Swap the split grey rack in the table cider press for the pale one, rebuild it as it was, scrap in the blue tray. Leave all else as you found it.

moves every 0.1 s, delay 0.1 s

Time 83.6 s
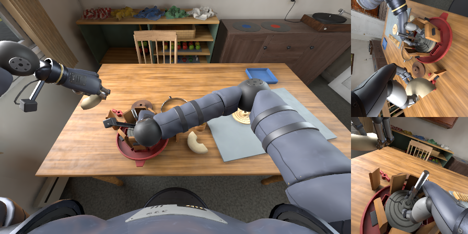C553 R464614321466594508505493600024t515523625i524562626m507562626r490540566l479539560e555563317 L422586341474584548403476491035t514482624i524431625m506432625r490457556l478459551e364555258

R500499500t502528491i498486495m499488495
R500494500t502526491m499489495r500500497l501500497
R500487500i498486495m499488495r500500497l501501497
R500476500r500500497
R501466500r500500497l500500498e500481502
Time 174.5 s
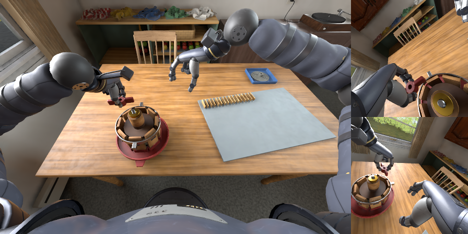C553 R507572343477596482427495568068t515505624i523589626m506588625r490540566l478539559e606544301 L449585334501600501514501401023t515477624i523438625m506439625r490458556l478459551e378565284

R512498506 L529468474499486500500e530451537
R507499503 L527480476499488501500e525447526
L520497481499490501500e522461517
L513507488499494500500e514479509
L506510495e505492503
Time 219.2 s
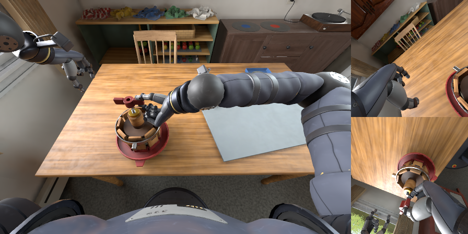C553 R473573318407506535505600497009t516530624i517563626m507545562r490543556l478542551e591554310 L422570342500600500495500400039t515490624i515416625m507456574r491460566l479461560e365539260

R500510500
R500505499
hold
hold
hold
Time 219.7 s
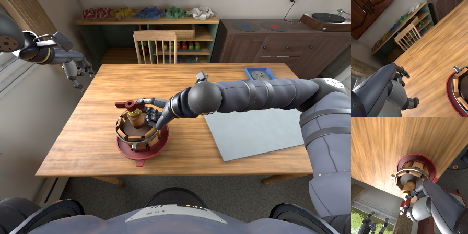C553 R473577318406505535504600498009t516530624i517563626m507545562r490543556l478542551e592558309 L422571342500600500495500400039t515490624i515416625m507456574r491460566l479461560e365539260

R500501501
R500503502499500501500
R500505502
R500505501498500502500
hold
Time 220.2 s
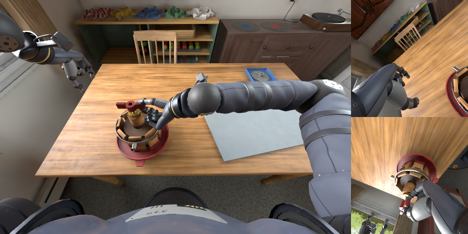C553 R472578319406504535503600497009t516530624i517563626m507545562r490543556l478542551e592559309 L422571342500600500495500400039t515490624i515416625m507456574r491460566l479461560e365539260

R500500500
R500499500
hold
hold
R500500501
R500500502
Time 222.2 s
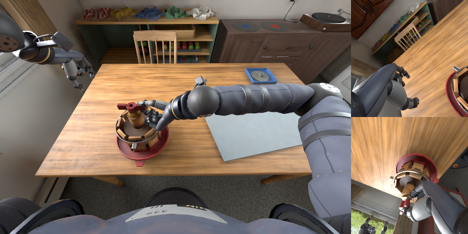C553 R472581320406504535502600496010t516529624i517562625m507545562r490543556l478542551e593561309 L422570342500600500495500400039t515490624i515416625m507456574r491460566l479461560e365539260

hold
Lt500503501i501497501m499500505
Lt500509501i504490501m499495523
R500500500 Lt500516500i505484501m498472544
Lt500517498i506486499m498449542
Lt500512498i505490499m501446525
Li504494499m503467506
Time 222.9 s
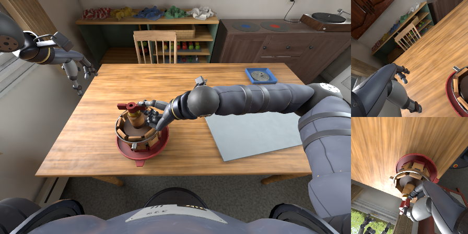C553 R472581320406504535502600496010t516529624i517562625m507545562r490543556l478542551e593561309 L422571342500600500495500400084t515508624i521398625m504419623r491460566l479461560e365539260

Lm502484500
hold
Rt503518495i502483494 Lt500497501i500506501m500505500
Rt501506499i500494499 Lt500496501i500508501m500505500
Rt500499500i500501500 Lm500505500
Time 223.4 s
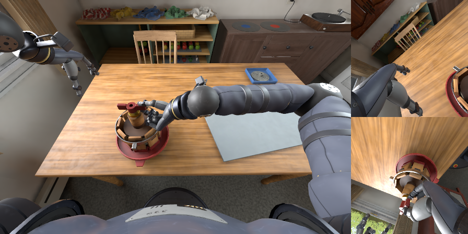C553 R472581320406504535502600496010t516529625i517562626m507545562r490543556l478542551e593561309 L422570342500600500495500400096t515510624i524398625m506398625r491460566l479461560e365539260

Rt500498500i500502500 Lt500497501i500501500m500501500
Rt500497500i500503500 Lt500491502i500503501m500504500r500500499l500500499
Rt500497500i500504500 Lt500497500i500499500m500501500r499500500l500499500
R500500500t500495500i500507500m500499505r500498504l500498504 Lt500494501i500503500m500503500r500500499l500500499
Rt500497500i499505500m500498507r500499503l500499503 Lt501488501i499507501m500506500r500500497l500500498
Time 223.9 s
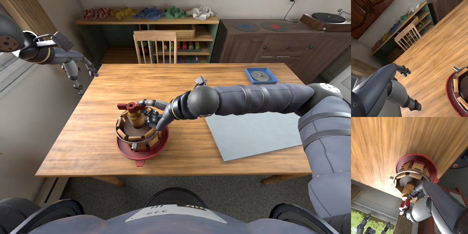C553 R472581320406504535502600496017t515525625i516567626m507545562r490543556l478542551e593561308 L422571342500600500495500400085t515503625i524403626m506402625r490460566l479461559e365539260

Rm500499508r500498506l501498505 Lt500502499i500499500m500499500r500500501l500500501
Rm499500506r500500504l500500503 Ll500500501
R501500500m499500505r500500504l500500503 L501500499r500500502
R506500498m500500502r500500502l500500502 L505500497
R512499495m500500502r500500502 L512499494
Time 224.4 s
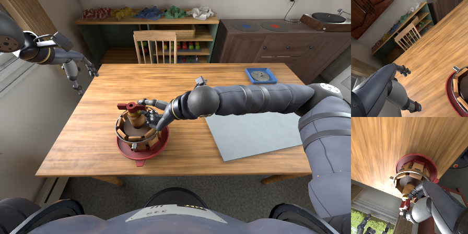C553 R473581320406504535502600496020t515522625i515571626m506543573r490541563l478540557e593561308 L422571342500600500495500400087t515504624i524402626m506402625r490460566l478461559e365539260

R519498494r500500502l501500501 L523498488
R525496495500502500500l501500501 L533497484
R533493501500505500500r500499501 L540496480500499500500
R539491508500508500500r500499501l500499501 L545496478e512480522
R539492518500510500500 L546497477e516477525
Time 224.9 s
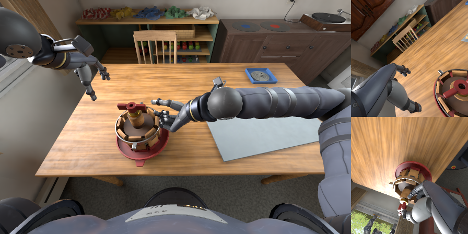C553 R487579319408504539502600495020t515522625i515571626m506543574r490541566l479540559e604559302 L438569333500600500496500400087t515504624i524402626m506402625r490460566l478461559e368535266

R537493527500511500500 L545498478e519477527
R535493531500512499500 L539505481
R533493530500512499500 L530512485
R528495525500511500500 L518519491
R522496520500509500500 L507522496
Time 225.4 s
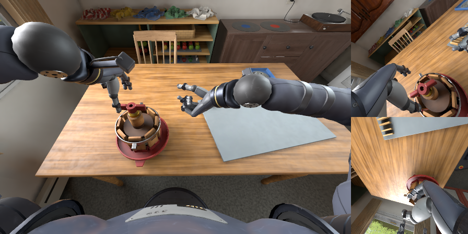C553 R506575334419504558502600495020t515522625i515571626m506543574r490540566l478539559e618555290 L459572323500600500496500400087t515504624i524402626m506402625r490460566l478461559e377525280

R515497514500506500500 L501518499
R509498509 L499511500500499500500
R504499504500502500500 L500505500
L501501499500500500500
L500500499
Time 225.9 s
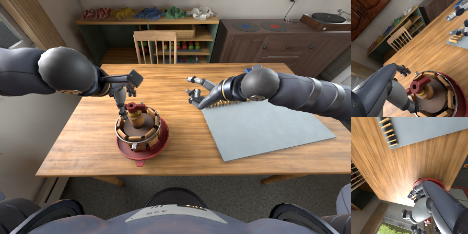C553 R513574340424504565501600495020t515522625i515571626m506543574r490540566l478539559e622554286 L460579323500600500497500400087t515504624i524402626m506402625r490460566l478461559e379528283

hold
hold
hold
L495500505
L490500510
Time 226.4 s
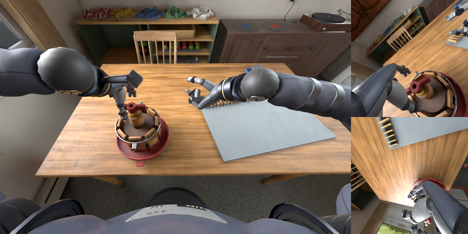C553 R513574340424504565501600495020t515522625i515571626m506543574r490540566l478539559e621554286 L459579323500600500497500400087t515504624i524402626m506402625r490460566l478461559e379528283

L487500516
L487500521
L492500525e498501499
L499500527
L513499529
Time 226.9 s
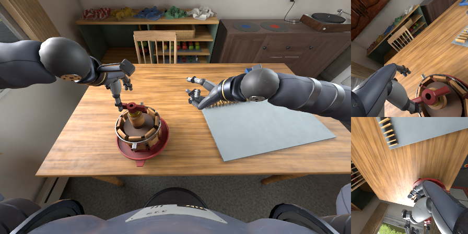C553 R513574340424504565501600495020t515522625i515571626m506543574r490540566l478539559e622554286 L454579334500600500497500400089t515506624i524402626m506402625r490460566l478461559e376530280

R500500500 L526500527
L535501513t501498501
L538500495t502498501e526488524
L529500476t503498501e519488514
L515500464e506491503
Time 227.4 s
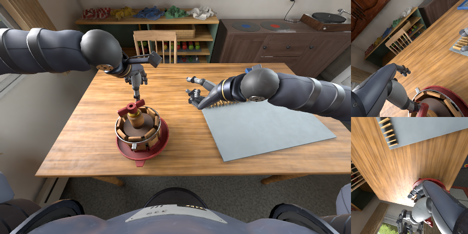C553 R513574339424504565501600495020t515522625i515571626m506543574r490540566l478539559e621554286 L469579339500600500497500400086t513503625i524402626m506402625r490460566l479461559e388526293

L495500463t503501500
L477500469t502503500
L466501484t501504499
L462501502t499504499
L469501521t497503499
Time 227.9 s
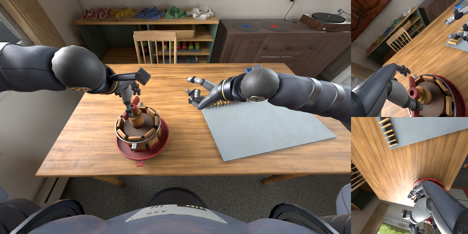C553 R513574340424504565501600495020t515522625i515571626m506543574r490540566l478539559e621554286 L461580326500600500497500400087t519504625i524402626m506402625r490460566l479461559e382527287

L482501534e493505493
L502501537t496499500
L520500533t497498500
L534500518t498497500
L539500500
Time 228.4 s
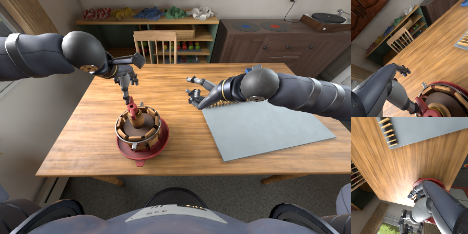C553 R513574339424504565501600495020t515522625i515571626m506543574r490540566l478539559e622554286 L460580342500600500497500400090t513507624i524402626m506402625r490460566l479461559e382529287

L532500481t502497501
L520500467t504499501e511491507
L500500462e495494493
L482501466t503503500e481500481
L468500480t502504499e470508471
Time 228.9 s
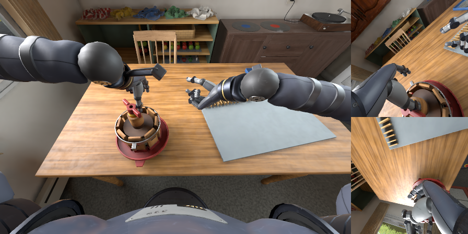C553 R513574339424504565501600495020t515522625i515571626m506543574r490540566l478539559e621554286 L469580328500600501497501400084t515501625i524402626m506402625r490460566l479461559e389525294

L462501497t500504499e466513466
L467501516
L478500531t497502499
L497500537t497500500
L515501535t497498500
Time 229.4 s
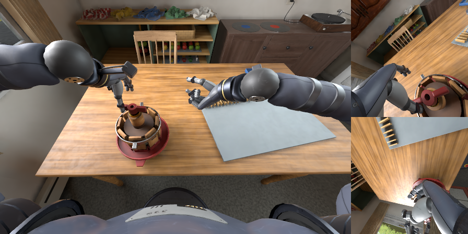C553 R513574340424504565501600495020t515522625i515571626m506543574r490540566l478539559e622554286 L455581334500600500497500400091t517508623i524402626m506402625r490460566l479461559e377530281

L530501522t498496501
L538500506t500495501e529489529
L535500486e524489521
L524500470t503498501e515490510
L505500463e499494497
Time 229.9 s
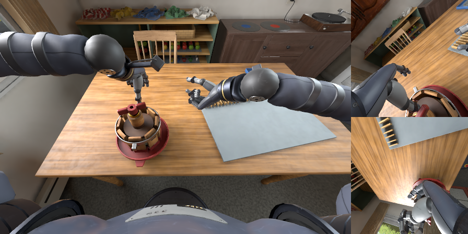C553 R513574339424504565501600495020t515522625i515571626m506543574r490540566l478539559e621554286 L470581337500600500497500400086t512503624i524402626m506402625r490460566l479461559e389526294

L487500464t503502500e485500485
L471500476e472507473
L463501491t500504499e467513467
L465501511t498504499e473515472
L474501527e485511484
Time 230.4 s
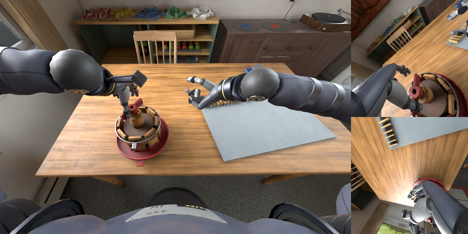C553 R513574340424504565501600495020t515522625i515571626m506543574r490540566l478539559e621554286 L459581326500600500497500400087t518504625i524402626m506402625r490460566l479461559e380528285

L492501537t497501500e501504504
L510501537t497499500e515497520
L527500526e525492529
L537500511t500496501e529490530
L536500491e527490524
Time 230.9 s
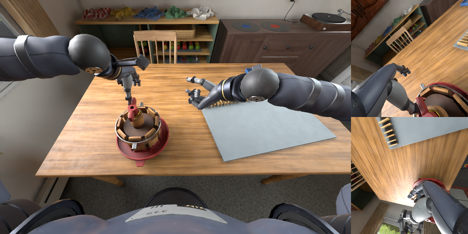C553 R513574339424504565501600495020t515522625i515571626m506543574r490540566l478539559e622554286 L462582342500600500497500400090t512507624i524402626m506402625r490460566l479461559e383529288

L528500474t502497501e518491514
L511500464t503499500e503494501
L493500462t503501500e489498489
L476500471t503503499e476504477
L467500484t501504499e469510470
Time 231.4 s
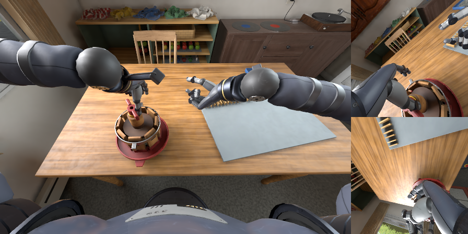C553 R513574339424504565501600495020t515522625i515571626m506543574r490540566l478539559e621554286 L468582327500600500497500400084t516501625i524402626m506402625r490460566l479461559e388525293

L470501497t499504499e475512474
L478501506t498504500e482510481
L485501510t497502500e488507487
L489500511
L492500512
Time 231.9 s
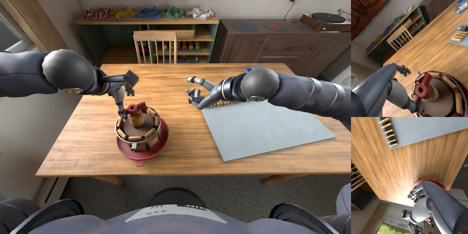C553 R513574340424504565501600495020t515522625i515571626m506543574r490540566l478539559e621554286 L456582327500600500497500400090t517507624i524402626m506402625r490460566l479461559e377530281

L494500512t497498500
L496500513t498497500
L498500513t498497500
L500500512t499496500
L502500510
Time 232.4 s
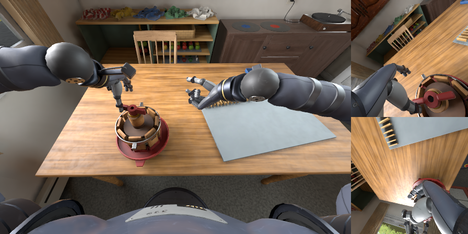C553 R513574340424504565501600495020t515522625i515571626m506543574r490540566l478539559e621554286 L453582334500600500497500400090t514507624i524402626m506402625r490460566l479461559e376532281

L501499506t499495501
hold
Lt500495502
L500500501t501494502
L500500500t501493502
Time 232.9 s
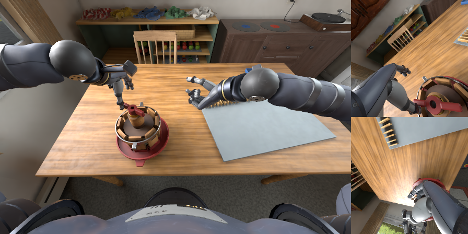C553 R513574340424504565501600495020t515522625i515571626m506543574r490540566l478539559e621554286 L454582336500600500497500400091t513508624i524402626m506402625r490460566l479461559e377532282

L500498495
L499493491t502492501
L498480492
L495469498t501500500e498488491
L484470511t500504500e495492488
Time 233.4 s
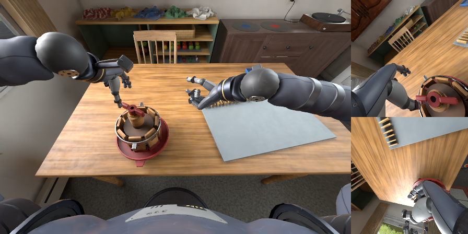C553 R513574339424504565501600495020t515522625i515571626m506543574r490540566l478539559e621554286 L453576333500600500497500400082t515499625i524402626m506402625r490460566l479461559e376530280

L472477523t500505499
L462485531
L459490533
L460492532
L463492530
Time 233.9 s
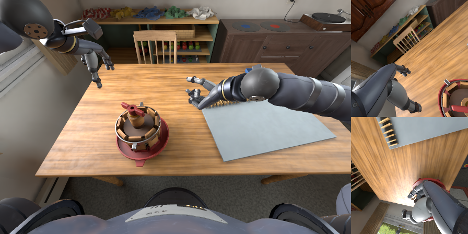C553 R513574339424504565501600495020t515522625i515571626m506543574r490540566l478539559e622554286 L436566347500600500497500400088t515505624i524402626m506402625r490460566l479461559e372531273

L469493526
L476495520e500498499
L484497513
L490497508
hold
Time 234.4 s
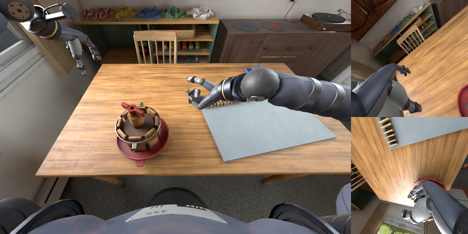C553 R513574339424504565501600495020t515522625i515571626m506543574r490540566l478539559e622554286 L422563359500600500497500400088t515505624i524402626m506402625r490460566l479461559e372532272

hold
L500500500
hold
hold
hold
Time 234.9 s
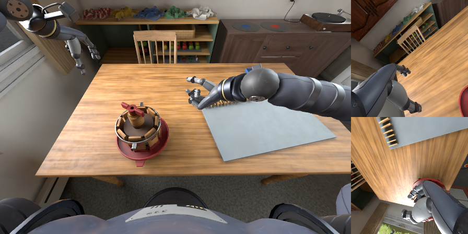C553 R513574340424504565501600495020t515522625i515571626m506543574r490540566l478539559e621554286 L421563359500600500497500400088t515505624i524402626m506402625r490460566l479461559e371532273

hold
hold
hold
hold
hold
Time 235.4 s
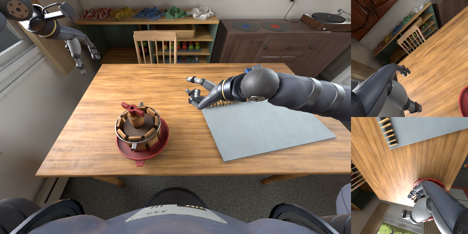C553 R513574340424504565501600495020t515522625i515571626m506543574r490540566l478539559e621554286 L421563359500600500497500400088t515505624i524402626m506402625r490460566l479461559e371532273

done
